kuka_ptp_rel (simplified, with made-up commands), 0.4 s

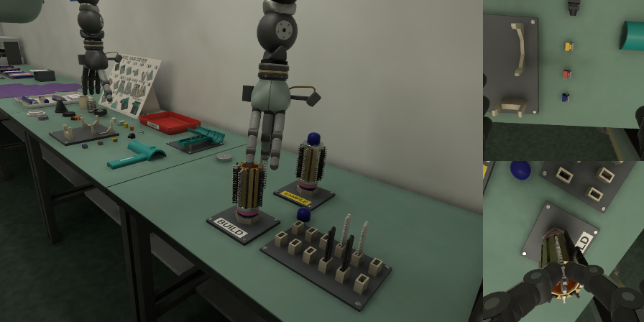R joints 101 50 -126 111 -68 0 -66, 435 -305 175, -10 -6 -99, -82 -57 12, 0, tips 0 -9 145, 23 77 145, 0 7 146, -23 77 145. L joints -46 120 9 115 -45 3 -139, 402 437 182, 0 0 -100, 0 -100 0, 126, tips 0 76 145, 23 -74 147, 0 -74 147, -23 -74 147. Torso joints 824. Base. Camera -48 -697 404, 67 64 -38, 70 -71 4

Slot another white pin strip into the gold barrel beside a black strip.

R: PTP_REL {A1 -1.71, A2 -0.43, A3 -0.31, A4 -1.04, A5 1.29, A6 -1.09, A7 -0.49}
R: GRIP(0.5)
L: PTP_REL {A1 0.08, A2 -0.06, A3 -0.07, A4 0.05, A5 -0.01, A6 -0.04, A7 -0.04}
